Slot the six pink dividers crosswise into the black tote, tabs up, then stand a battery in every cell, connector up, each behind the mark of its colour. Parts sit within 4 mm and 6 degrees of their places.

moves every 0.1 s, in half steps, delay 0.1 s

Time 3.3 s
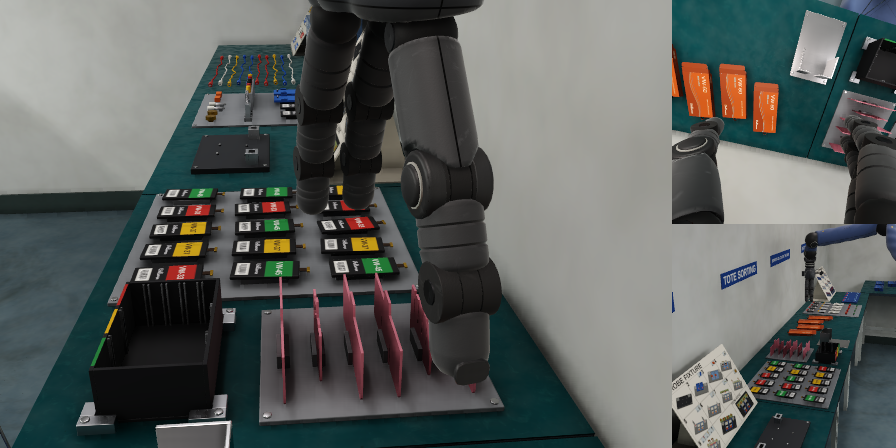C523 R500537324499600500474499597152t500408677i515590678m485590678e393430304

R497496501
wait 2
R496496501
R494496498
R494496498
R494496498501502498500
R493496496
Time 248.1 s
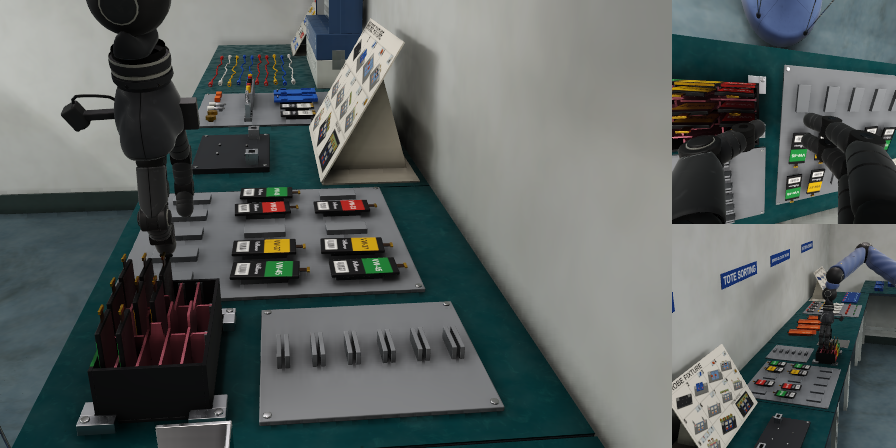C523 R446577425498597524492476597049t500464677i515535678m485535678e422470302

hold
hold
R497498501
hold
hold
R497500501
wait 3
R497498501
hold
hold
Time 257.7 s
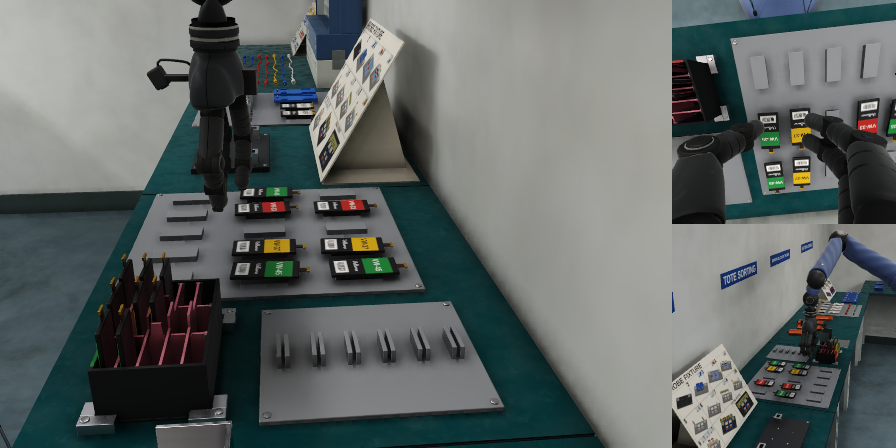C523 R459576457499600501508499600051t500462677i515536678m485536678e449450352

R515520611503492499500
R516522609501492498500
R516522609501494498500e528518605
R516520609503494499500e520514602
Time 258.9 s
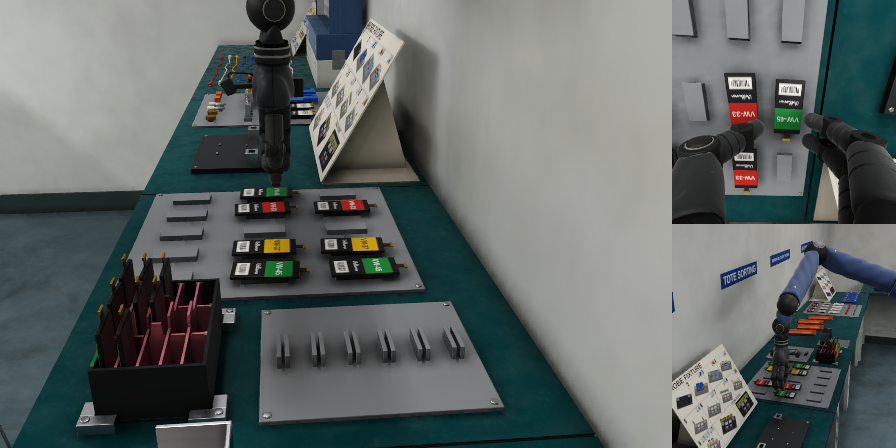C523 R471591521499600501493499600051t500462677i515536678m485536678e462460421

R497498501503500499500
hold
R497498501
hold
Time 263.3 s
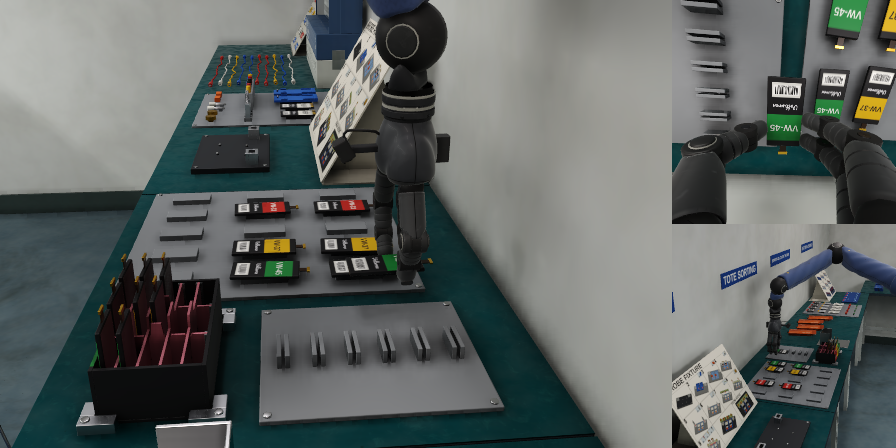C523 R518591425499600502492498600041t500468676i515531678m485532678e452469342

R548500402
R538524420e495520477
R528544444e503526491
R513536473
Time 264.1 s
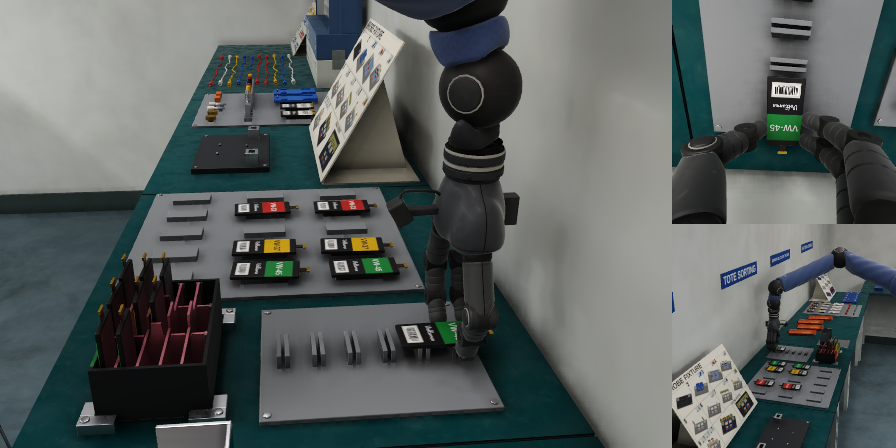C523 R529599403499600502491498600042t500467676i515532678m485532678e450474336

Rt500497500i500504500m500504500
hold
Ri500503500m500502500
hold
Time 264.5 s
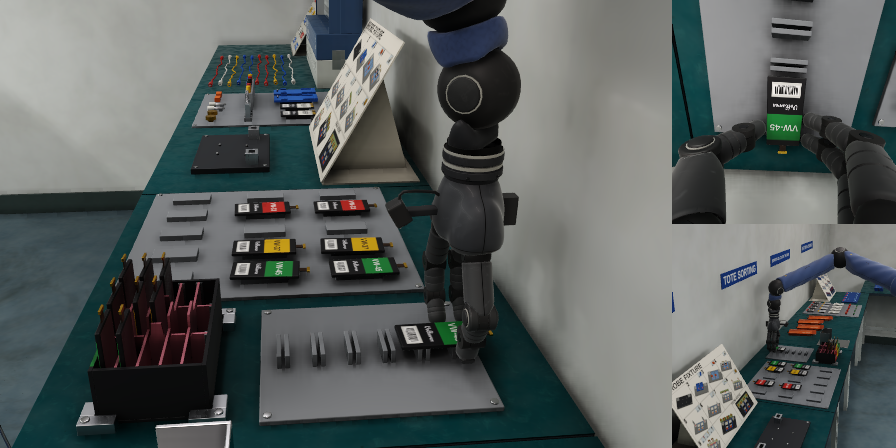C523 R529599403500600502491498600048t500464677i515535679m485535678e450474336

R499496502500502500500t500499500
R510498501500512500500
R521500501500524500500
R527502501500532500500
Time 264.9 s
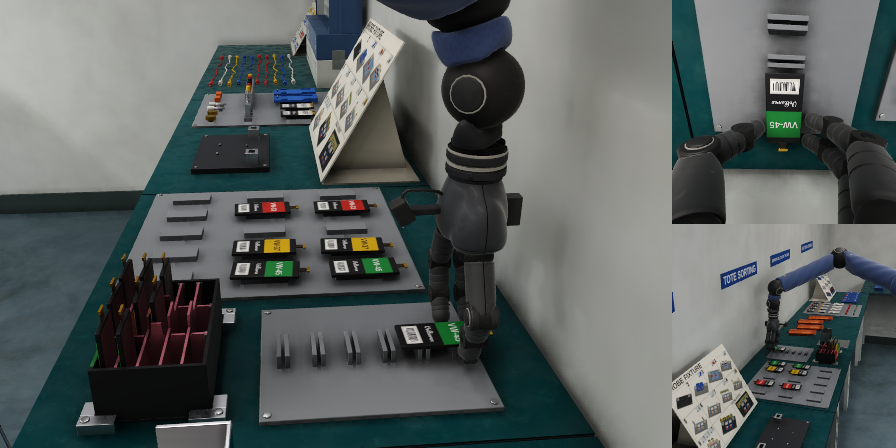C523 R531599403500600502500498600050t500463677i515536679m485536678e451475337

R527502501500530500500
R516498501500518500500
R504496501501506498500
R497496501
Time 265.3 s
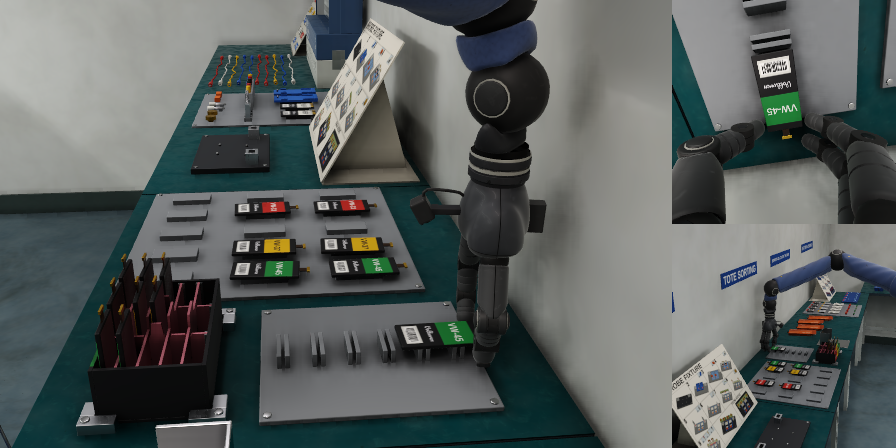C523 R535600403500600502514498599050t500463677i515536679m485536678e453477339

hold
hold
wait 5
Rt500504500i500495500m500496500
Rt500505500i500494500m500495500
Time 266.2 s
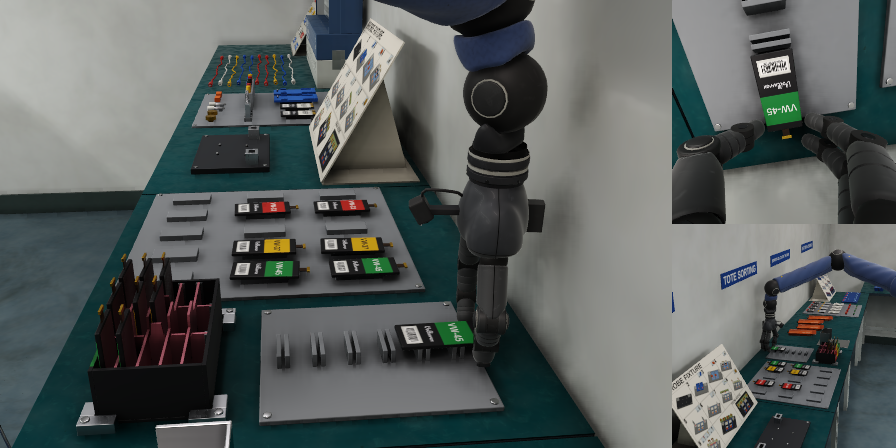C523 R535600403500600502514498599050t500463677i515536679m485536678e453477339

Rt500505500i500494500m500495500
Rt500501500i500499500m500499500
Rt500503499i500497499m500498499
Rt500505498i500495498m500497499
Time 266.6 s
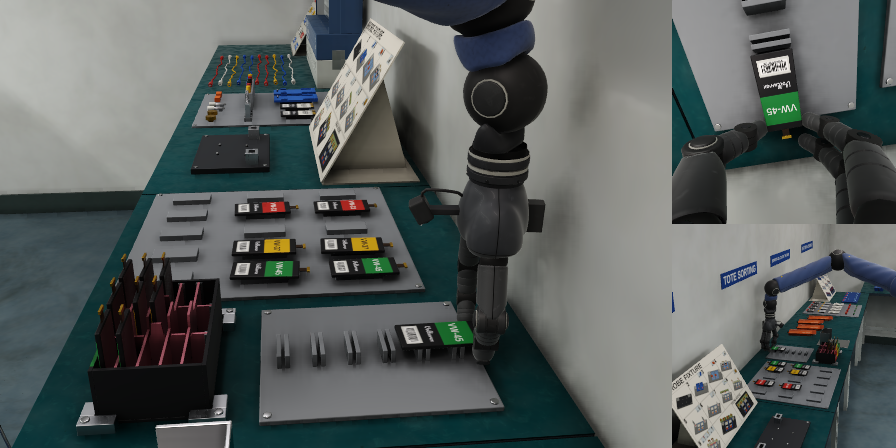C523 R535600403500600502514498599042t500467677i515532679m485531678e453477339

R497494501
R491476501t500505499i500495499m500497500
R483456501e492478497
R467438497
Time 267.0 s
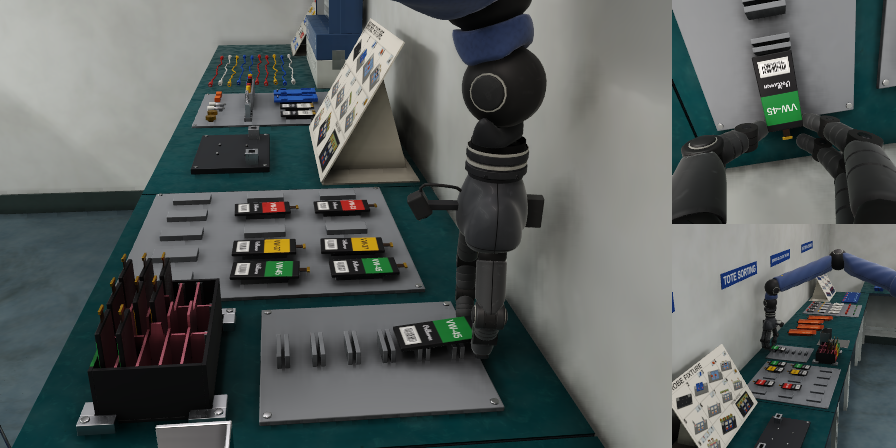C523 R535597403500600502514498599038t500469676i515532678m485528677e452476338

R449430495i500493499
R434434495499500502500m500499500
R430446495
R432464494e474486466
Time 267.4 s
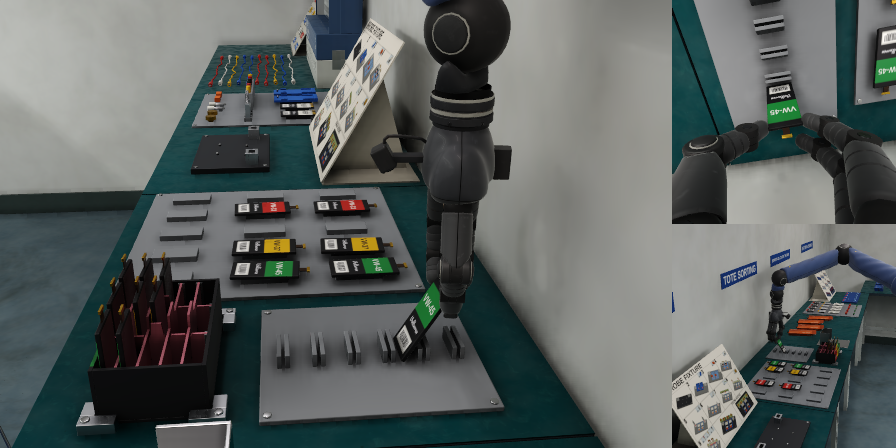C523 R524584402501600502514498599037t500469676i515532678m485527677e446469331

R438478496
R444486498
R448484497
R458454494
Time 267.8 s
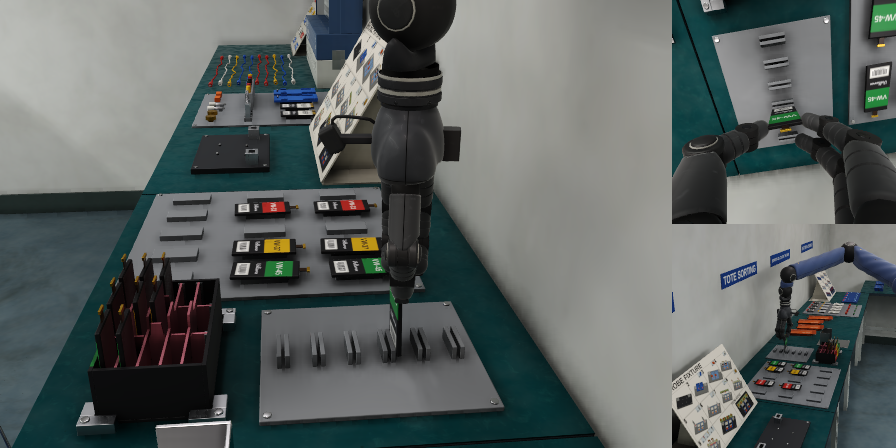C523 R511580401500600502514498599037t500469676i515531678m485526677e440467323

R463426492499500504500e476472483
R443430483499500508500e470474475
R417452472498500512500e466490463
R402470465499502515500e462504455
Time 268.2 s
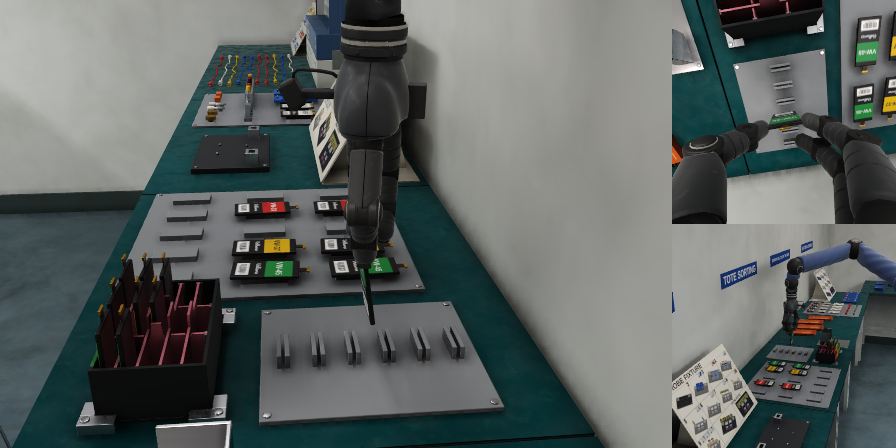C523 R498567397497600502514499599037t500469676i515531679m485526677e431463315

R398478463499502516500e460506455
R398482463499500516500e457496458
R398484465497500514500e453486459
R396488465e444488453
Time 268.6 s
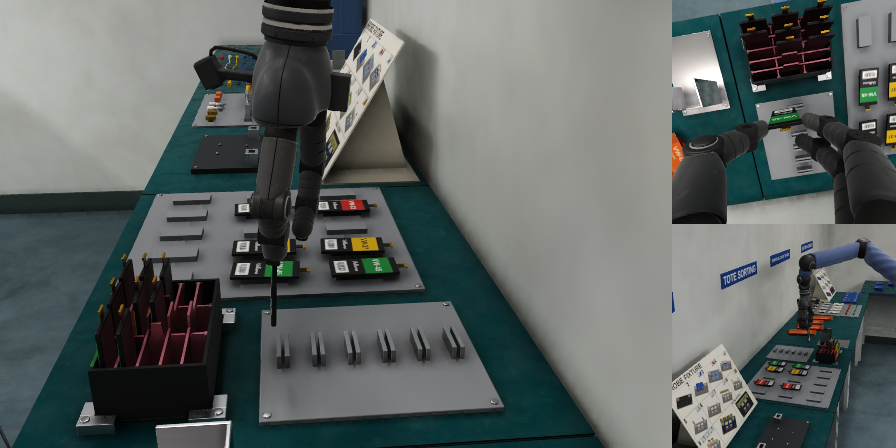C523 R477564389488599501515501599037t500469676i515531679m485526677e421462304

R394490464e438498447
R403494467e439502450
R422498474e450504460
R454498486e472502478
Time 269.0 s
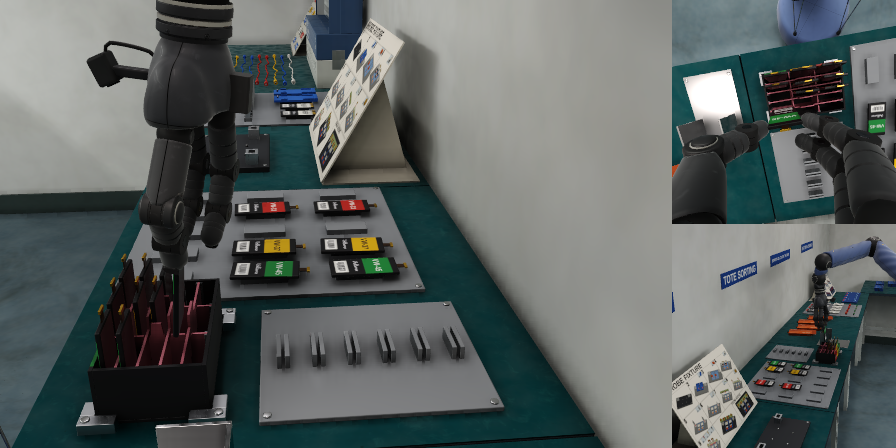C523 R459563383487599501515501599037t500469676i515531679m485526677e410461296

R484498497499500504500
hold
hold
hold
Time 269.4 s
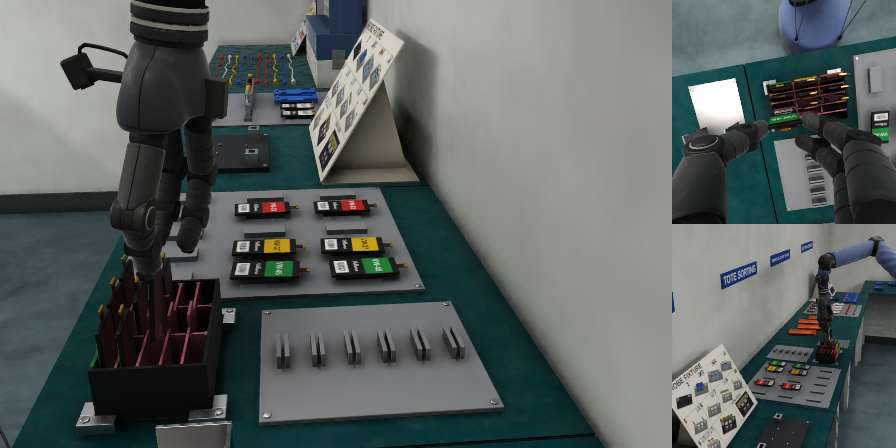C523 R456563382485599500515502599037t500469676i515531679m485526677e407461294

hold
hold
hold
R499520502501500511500t500506499i500492498m500499500
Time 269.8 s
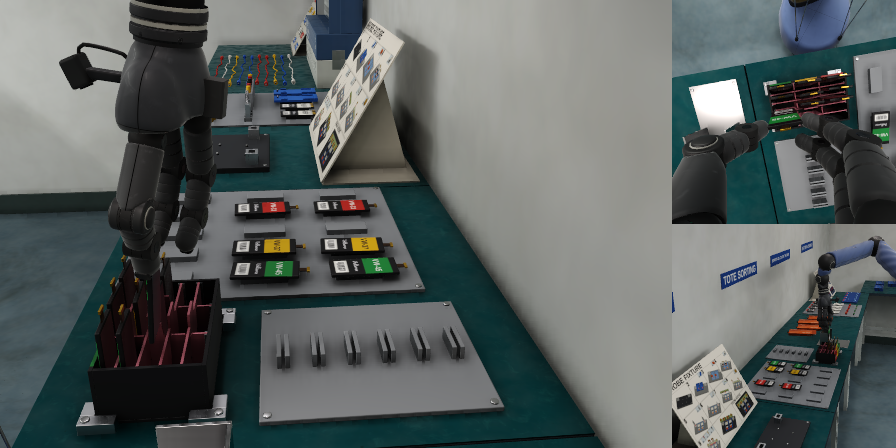C523 R456563382485599501515502599037t500469676i515531679m485526677e407461294

R502544501499500521500t500508498i500491497m500497499
R506560502499500521500
R503560503499502515500i500490497e533516520
R496552501501502504500e515518505
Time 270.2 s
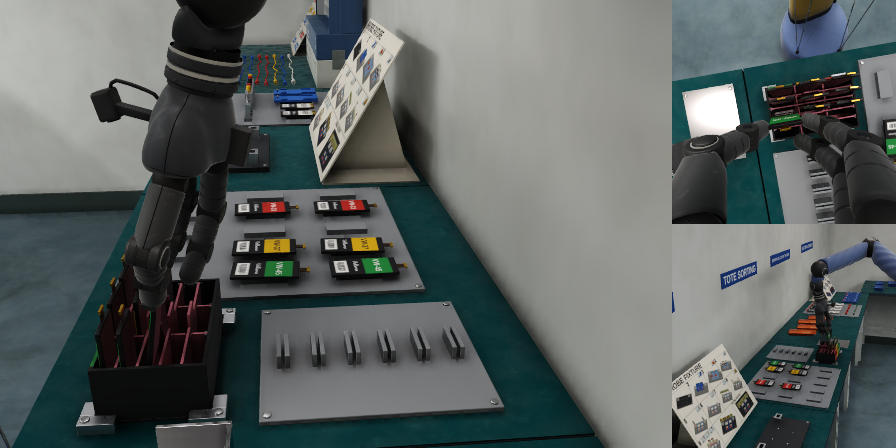C523 R456575382472596500515504599035t500470676i515532678m485524676e415462299

R491538501501500496500
R491524501501500492500
R493514502501500492500
R496508501500500494500
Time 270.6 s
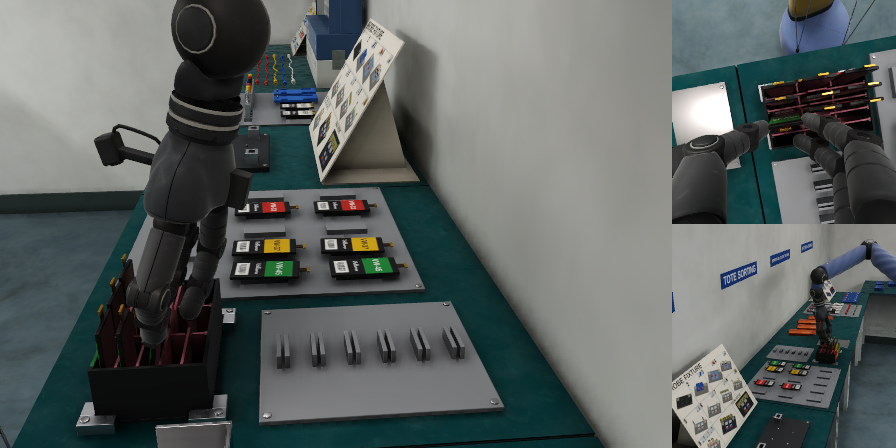C523 R455581382474597501515503599035t500470676i515532678m485524676e415465298

R496506501499500496500
R495506502502500494500
R495504502502500494500
R496502501
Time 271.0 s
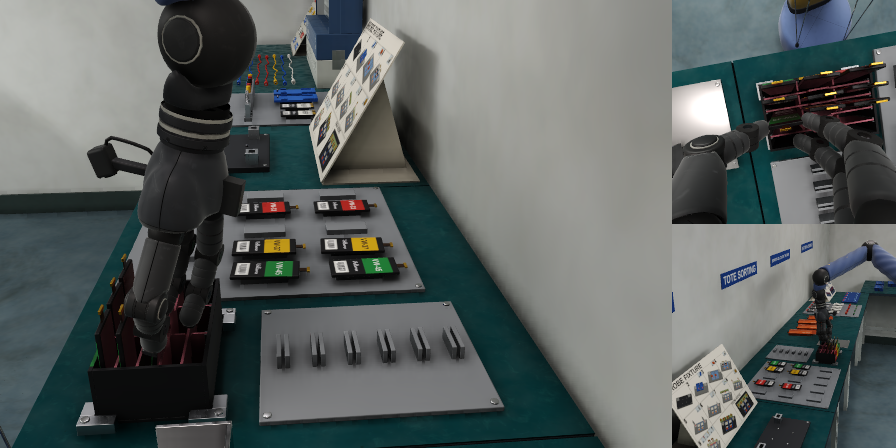C523 R455583382478598501515502599035t500470676i515532678m485524676e414467297

hold
hold
hold
R497498501
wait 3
Rt500504499i500493499
Rt500501500i500499500
Rt500499500i500501500m500501500
R497498501t500497500i500502500m500503500
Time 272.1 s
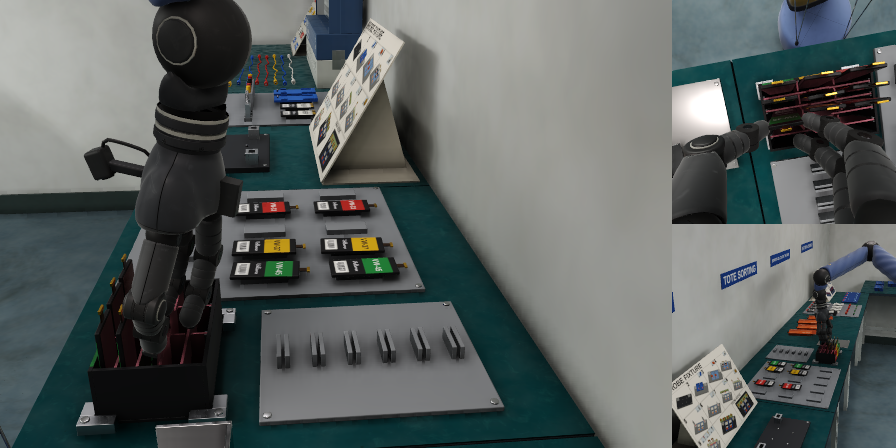C523 R455583382479598501515502599036t500470676i515533678m485524676e413468296

Rt500496500i500503500m500505500
Ri500503500
Rm500505500
Rt500498500i500499500m500506501
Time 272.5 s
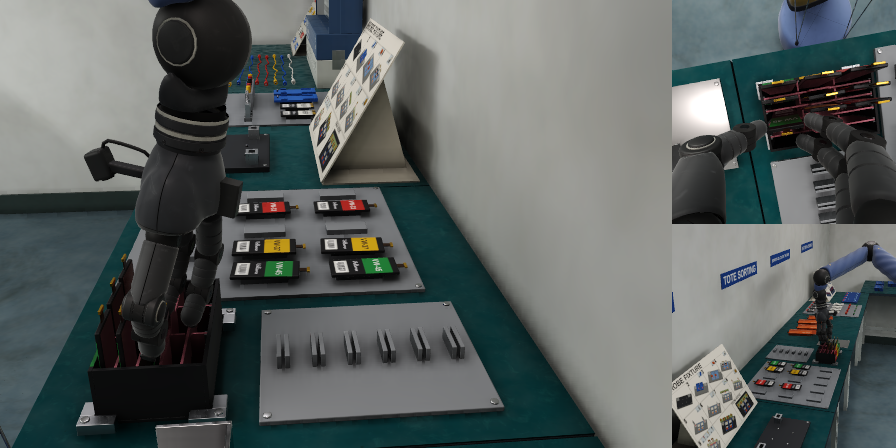C523 R455584382479598501515502599044t500466676i515536678m485528676e413468296

hold
R499496502m500504501
R502492501
R504486501
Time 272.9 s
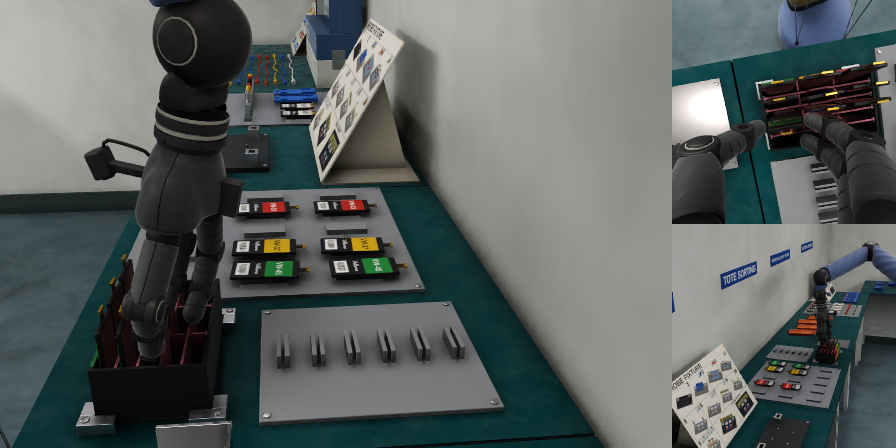C523 R455583382479598501515502599048t500464676i515535678m485534678e413467296

R501476504501500496500
R497464509504500493500
R493458515509502486500
R492460523515502480500
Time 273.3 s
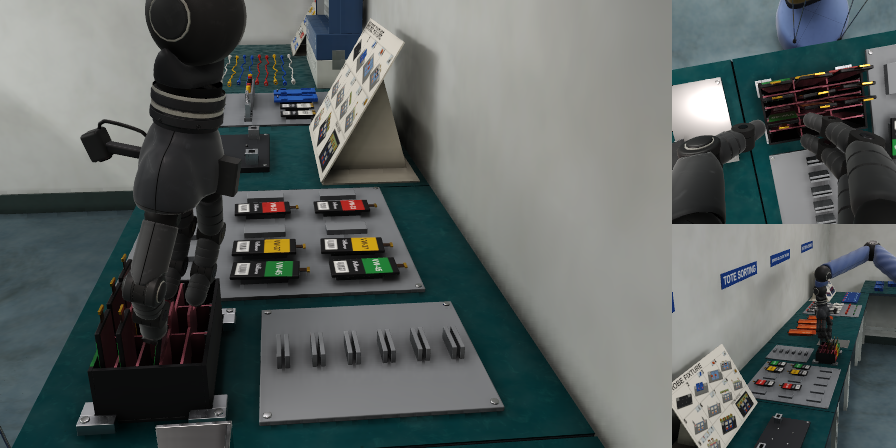C523 R456577383484599505515498599048t500464676i515535678m485534678e409468292

R489470532518502477500
R491482539515502480500e463530466
R493490540511502487500e484516486
R498496525e494516492
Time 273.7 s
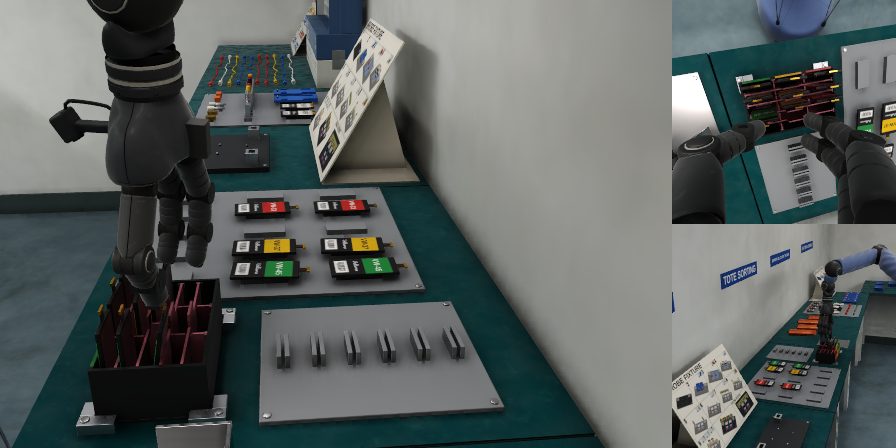C523 R455573391498599515516485598048t500464676i515535678m485534678e402473286

R497502508e497526490
R496504501e497528490
R494500500e497526490
Re498516495
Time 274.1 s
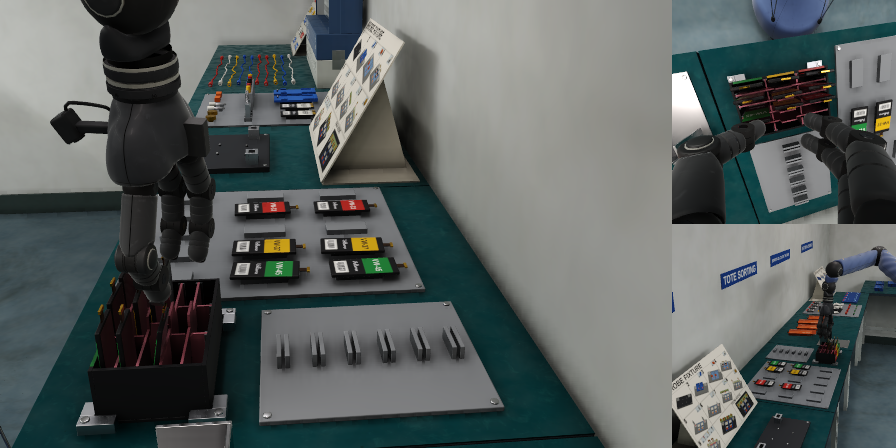C523 R454574392498599516516485598047t500464676i515535678m485534678e402477285

Rt500499501
hold
R497498501
hold
R497500501
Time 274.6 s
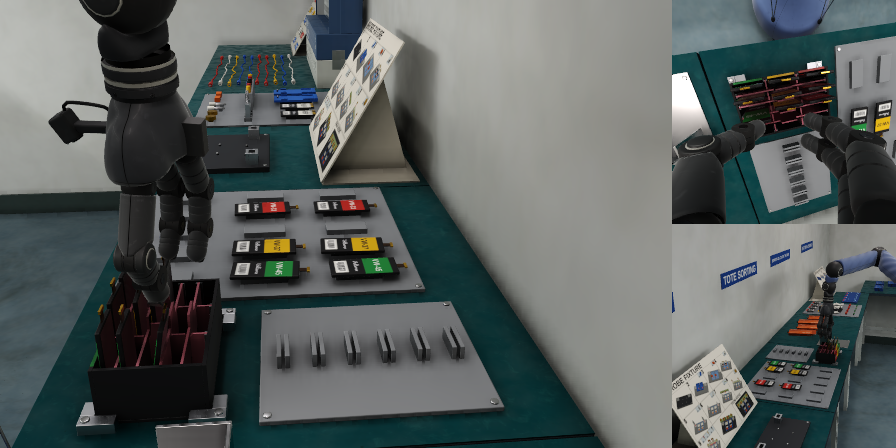C523 R454574392498599516516485598048t500464677i515535678m485534678e402477285

R495502502
R489500501t500499500
R485500501
R481502500t500498500
R481502500
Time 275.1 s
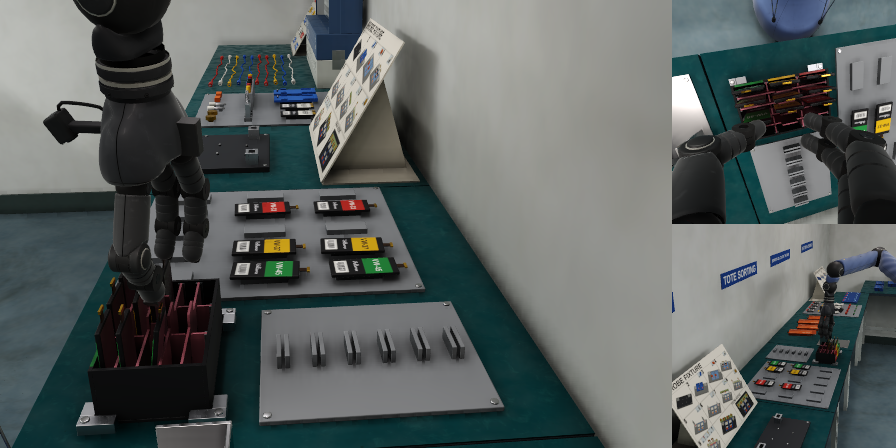C523 R453574392498599515515485598047t500464676i515535678m485534678e402477285

R483502501t500498501
R489502502
R493502502
Rt500498501
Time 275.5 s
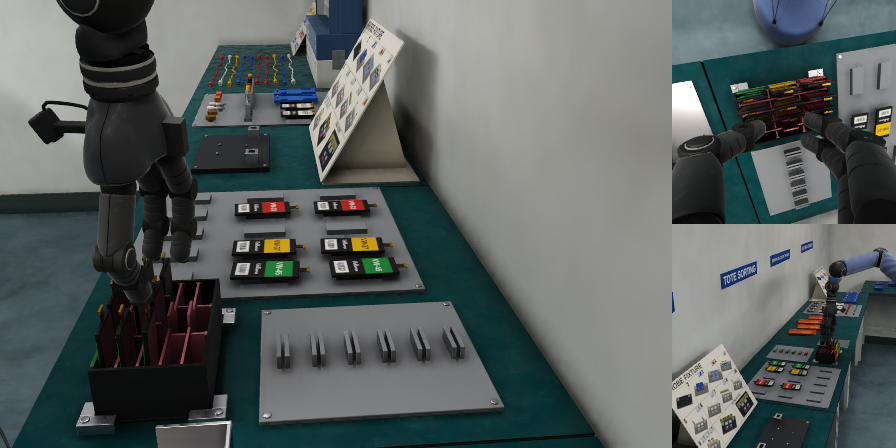C523 R450574391499599515516485598048t500464676i515535678m485534678e401478284

R497500501
Rt500497501
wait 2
R497498501t500497501
hold
R499494502
R501488504498500499500t500496501i500501500m500502501
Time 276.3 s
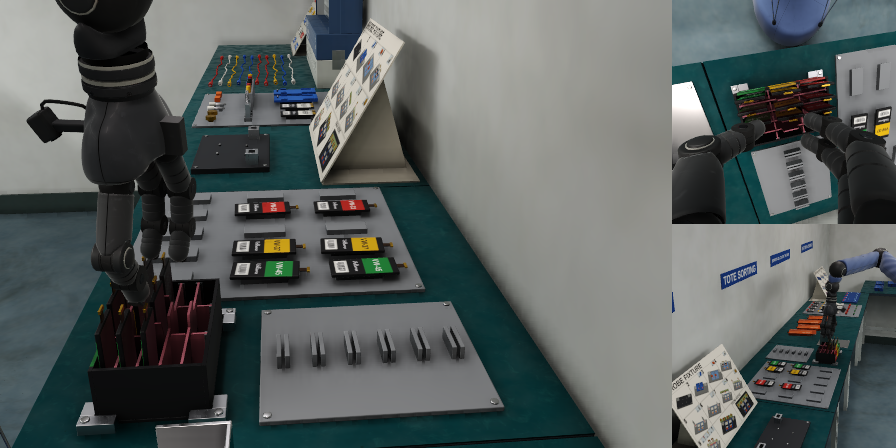C523 R450573391498599515516485598048t500464677i515535678m485534678e400479284

R507478511494500498500
R515470518488500498500t500500499e534450537
R523472525482500498500t500502499e553428560
R523478527480500497500e556430566
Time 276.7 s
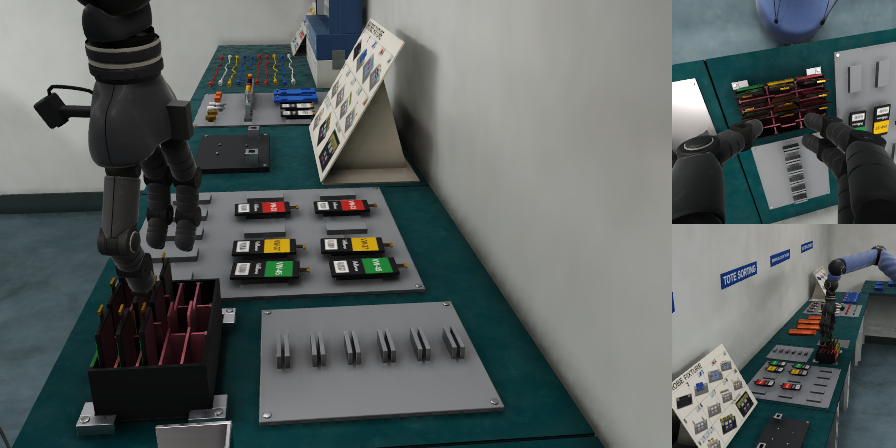C523 R453569393499600509516491598052t500461677i515535678m485536678e408468292

R511488517e529464538
hold
R495498496500500500500
hold
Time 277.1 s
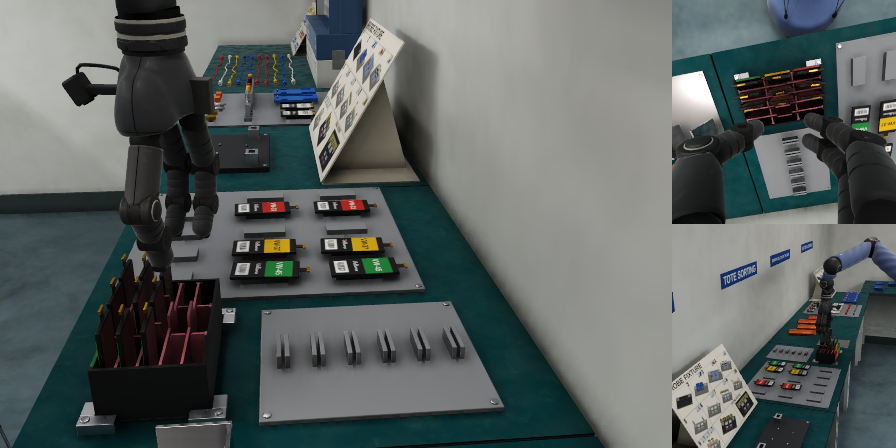C523 R455568396500600502515498599051t500462677i515536678m485536678e412462297

hold
hold
hold
hold
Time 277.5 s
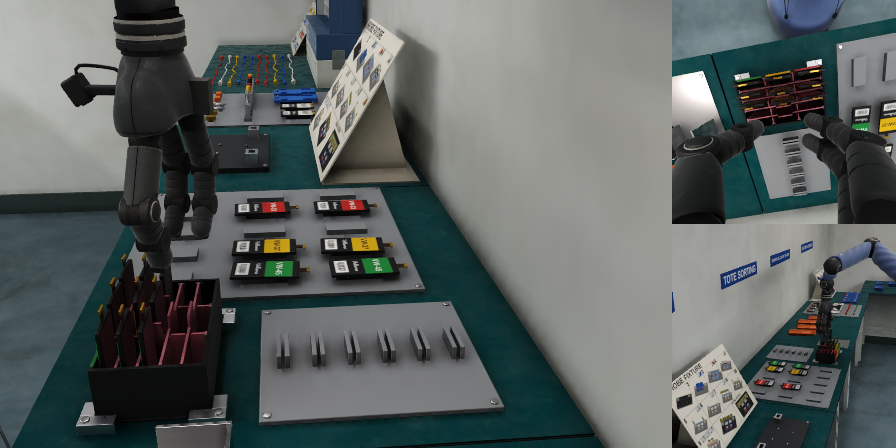C523 R455568396500600502515498599051t500462677i515536678m485536678e412462297

hold
R495500496509492499500t500502500i500499500m500499500
R491504490515484499500
R486506485520480498500t500501500
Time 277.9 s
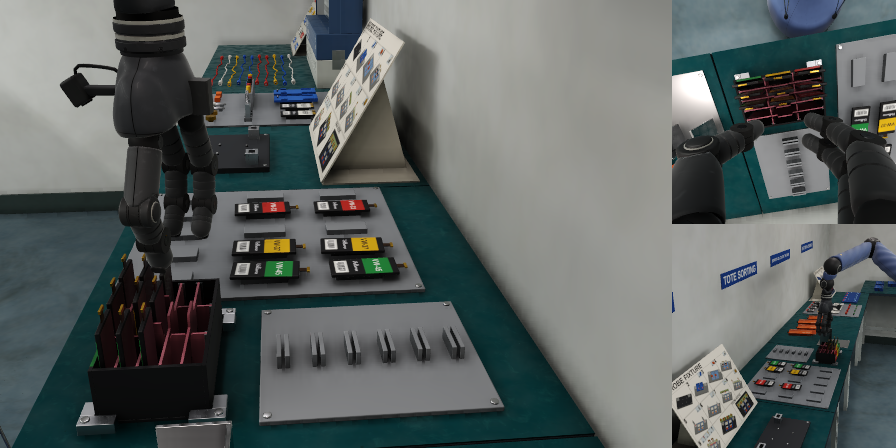C523 R455568396500600504513496599051t500462677i515536678m485536678e411464295

R487506487520478498500
R487508489522478499500
R489510490519478500500
R492516493513486500500
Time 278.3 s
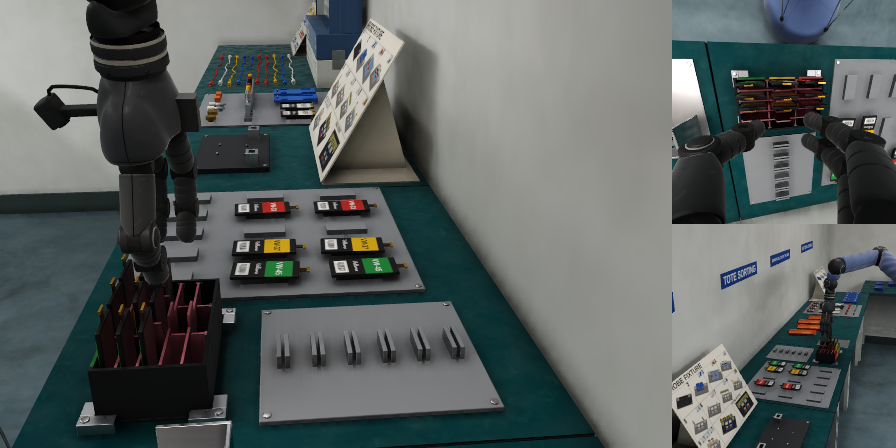C523 R452570393499598521496479598049t500463677i515535678m485535678e398481281

R494520498
R494514500
R489504501
R487498500
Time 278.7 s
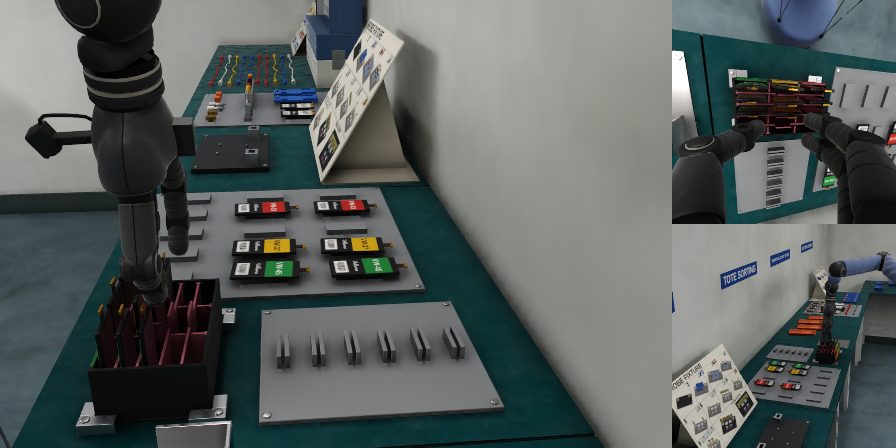C523 R451574392497597524492476597049t500463677i515535678m485535678e396485280

R487496500
R489496501
R491498501
hold
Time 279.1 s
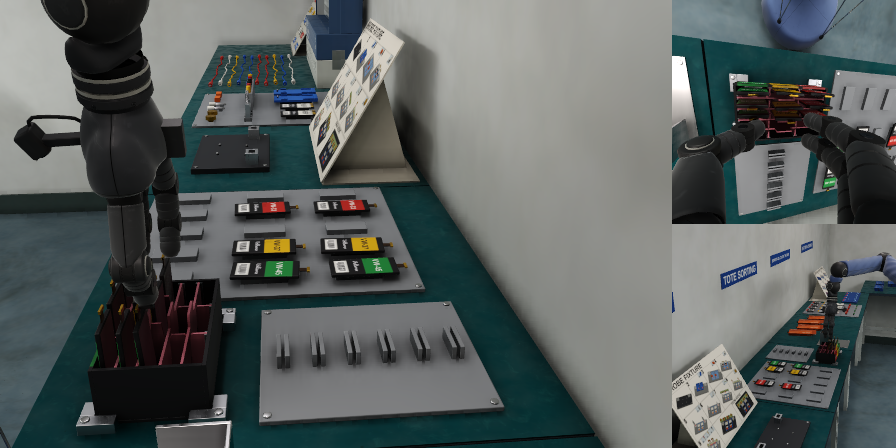C523 R449574391498597524492476597049t500463677i515535678m485535678e395486279

hold
R499494502
R501492503
R499486502
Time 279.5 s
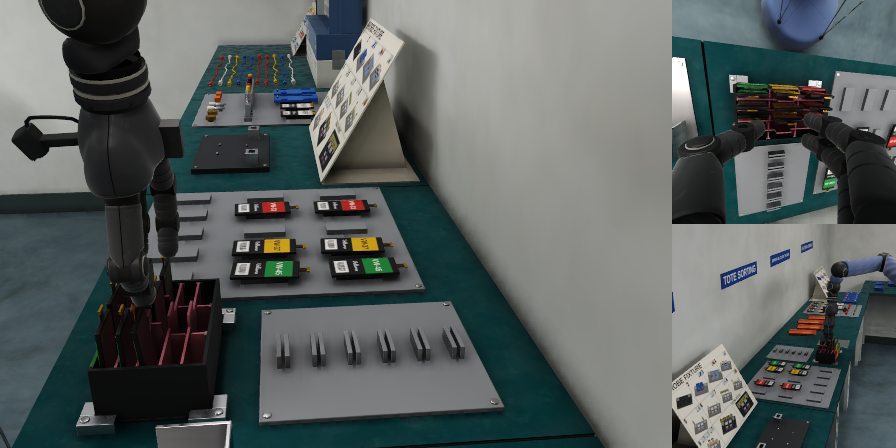C523 R449573392498597524492476597049t500463677i515535678m485535678e395486279

R499480504498502499500t500499500i500501500m500501500
R504480508492508499500e513472511
R511482512487514500500e531448532
R515484518481518500500e547436543
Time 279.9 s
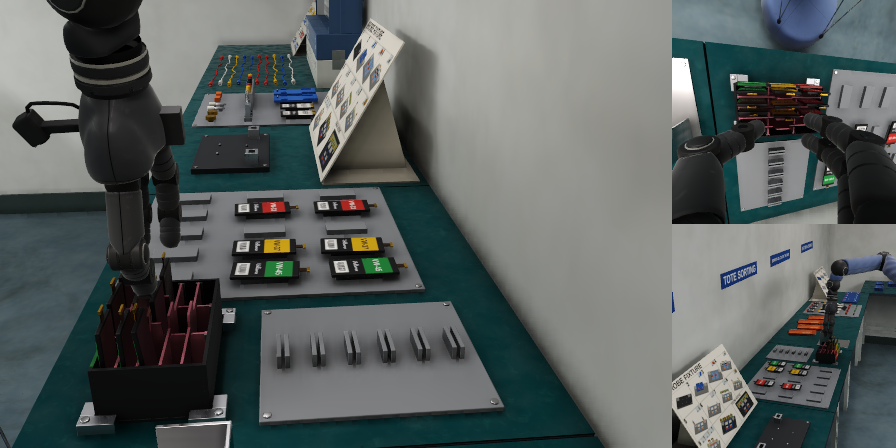C523 R450570392499598521495479598050t500463677i515535678m485536678e399479283

R516486520478520501500
R519488519478522501500
R518488517478522501500
R509490511487514500500
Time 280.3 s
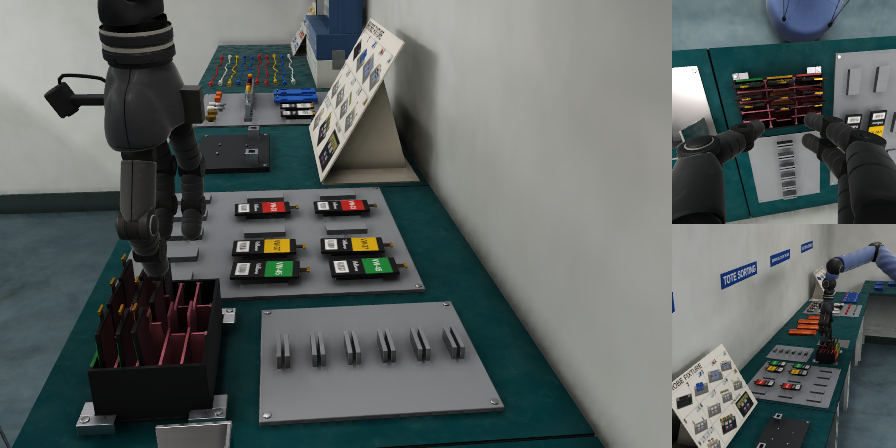C523 R454568395500600508509492599050t500463677i515536678m485536678e408468292

hold
hold
hold
hold
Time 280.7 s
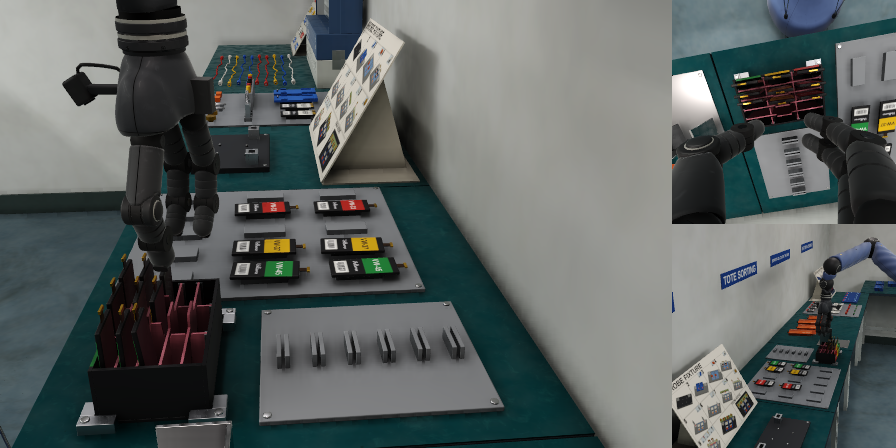C523 R455568396500600502515498599050t500463677i515536678m485536678e412463297

hold
hold
hold
hold
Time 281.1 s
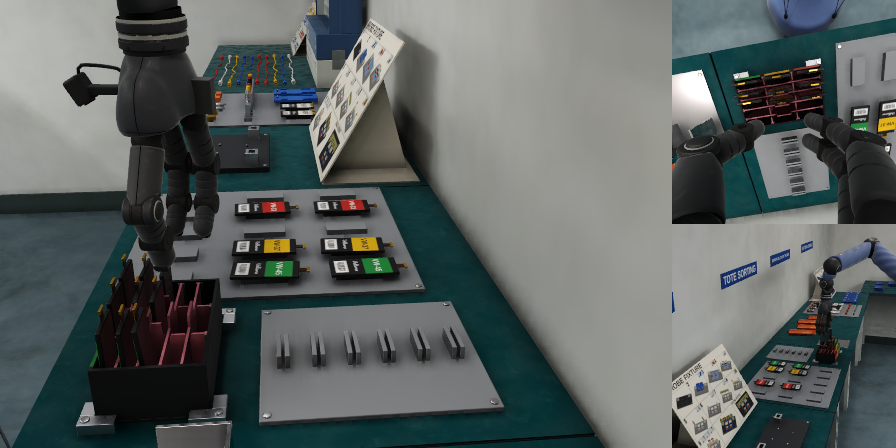C523 R455568396500600502515498599050t500463677i515536678m485536678e413463297

hold
R478504484510500501500t500501500i500499500m500499500e456526455
R459510471523500501500e413558415
R460518474523500501500e423580421
R477526486513500500500e462570455
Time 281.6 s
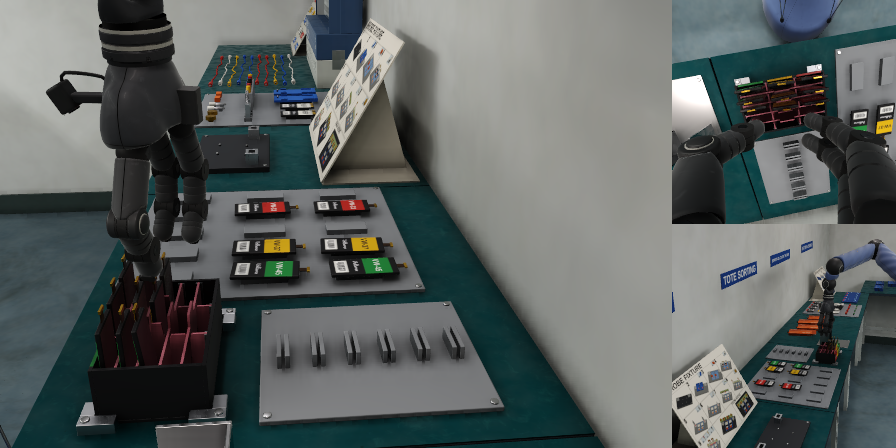C523 R450569392499599512515488598049t500463677i515535678m485535678e400472285

R494524500504500501500e491544482
R496510505
R497502503
R498500499
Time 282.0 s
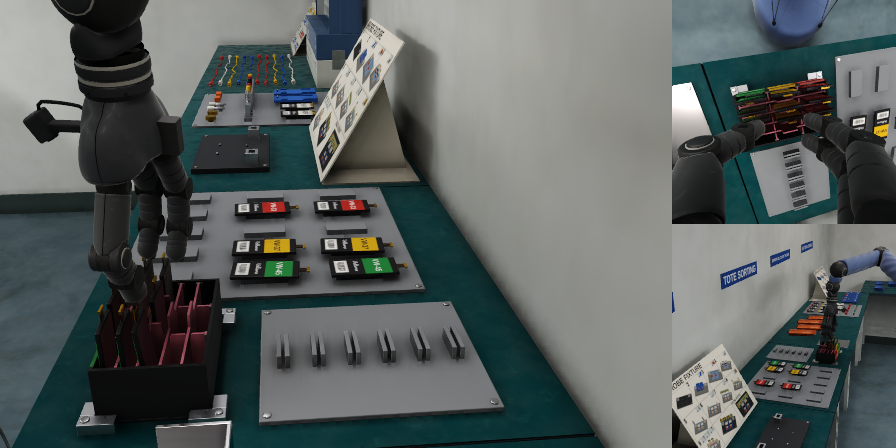C523 R449574392498599516515485598049t500464677i515535678m485535678e400477284

R500502500
hold
R499500502
Rt500498501
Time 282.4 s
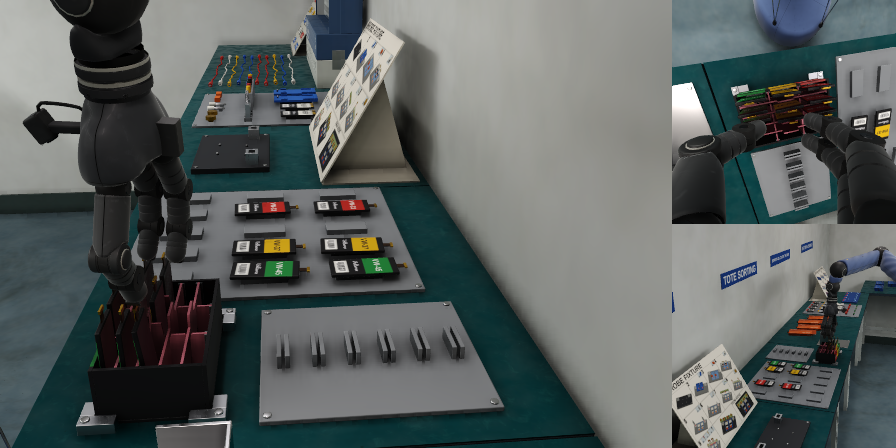C523 R449574391498599515515485598047t500465676i515535678m485535678e400476284

hold
R499500502t500497501
R503498503
R506498502
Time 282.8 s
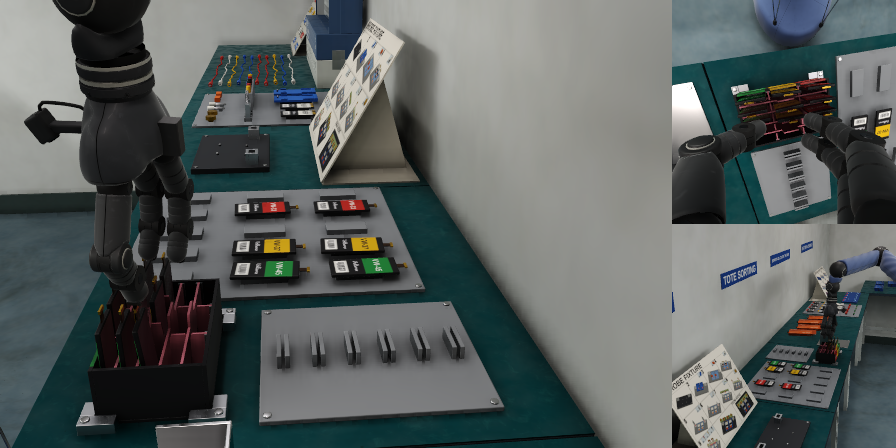C523 R449574391498599515515485598047t500465676i515535678m485535678e400476284

R508500503t500497501
R506500502
R504500501
Rt500497501
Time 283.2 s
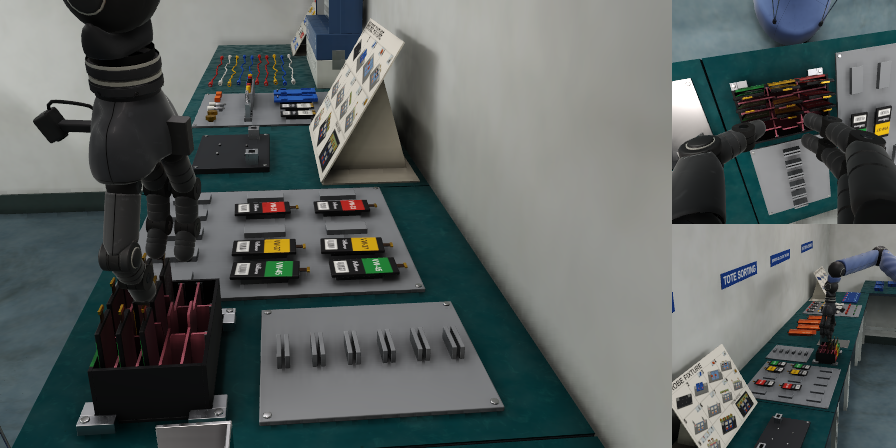C523 R451574392498599515515485598048t500464677i515535678m485535678e401476285

R499500502
Rt500496501
R497498501
Rt500496500
hold
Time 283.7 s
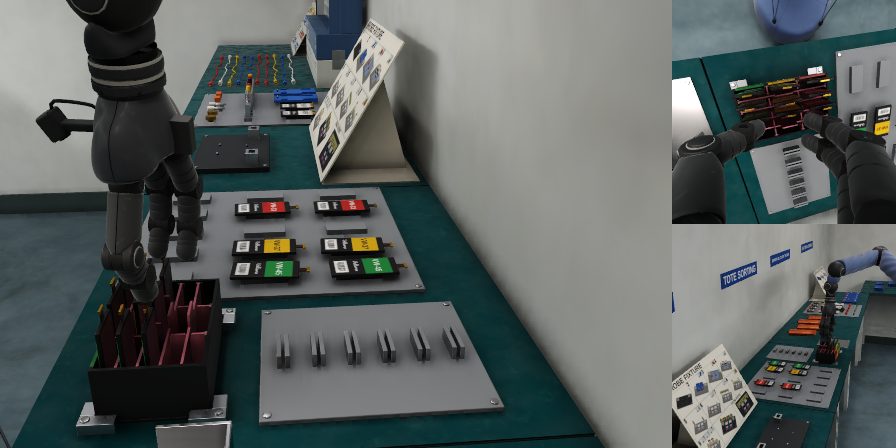C523 R452573392498599515515485598049t500463677i515535678m485535678e401476285

R497498501
hold
R497494501
R497490501i500501500m500501500
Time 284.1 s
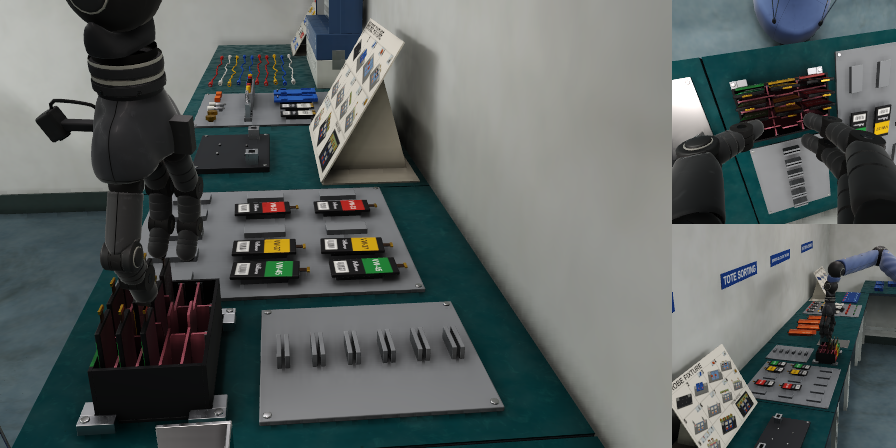C523 R452573392498599516515485598051t500461677i515535678m485535678e401476285

R500482506496500499500t500500501
R506474513490500499500t500501500
R514472522484500499500t500502500
R518476527480500497500e555424569
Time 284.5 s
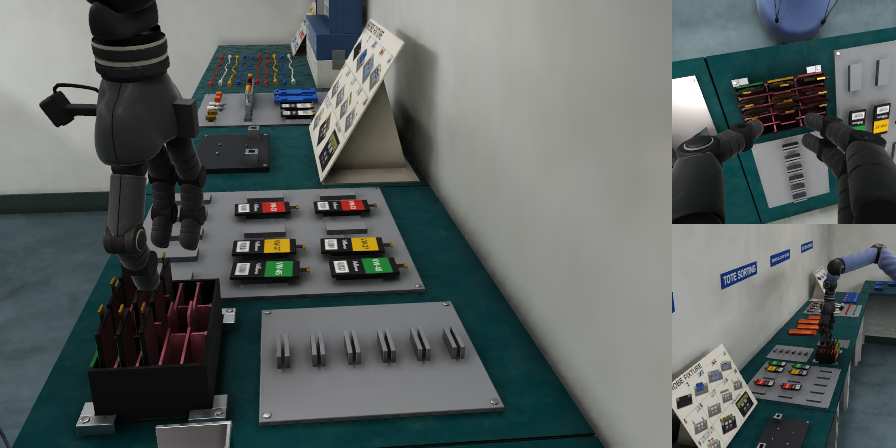C523 R453570393499599511515489598052t500461677i515536678m485536678e404472287

R514484522484500499500
hold
hold
hold
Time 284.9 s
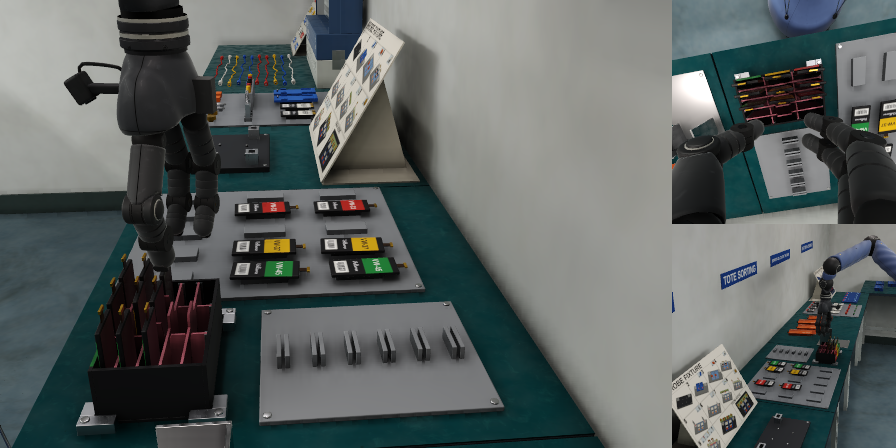C523 R455567396499600502515498599051t500462677i515536678m485536678e412460298

hold
hold
hold
hold
